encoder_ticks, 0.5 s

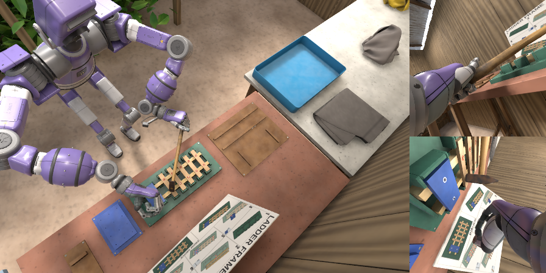R joints 143 42 -123 88 18 -30 23, 761 -231 913, 78 -47 -41, 52 85 0, 0, tips 17 39 106, 20 51 108, 7 44 68, -10 41 61. L joints 130 25 -133 117 4 -107 142, 594 138 801, 72 17 -67, -60 -35 -72, 0, tips 59 -104 71, 23 -39 63, 6 -40 54, -12 -37 50. Torso joints 273. Base. Camera 903 -225 1770, -23 36 -90, 75 65 8
3678,2528,648,3053,2249,1709,2305,0,17,39,106,20,51,108,7,44,68,-10,41,61,3524,2331,531,3375,2095,833,3660,0,59,-104,71,23,-39,63,6,-40,54,-12,-37,50,273,0,0,2048

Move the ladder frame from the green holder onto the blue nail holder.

3677,2529,648,3055,2247,1708,2306,1,17,41,105,20,49,107,7,44,68,-10,41,60,3606,2385,615,3451,2117,825,3682,0,64,-95,80,22,-39,58,5,-45,52,-12,-42,46,273,0,0,2048
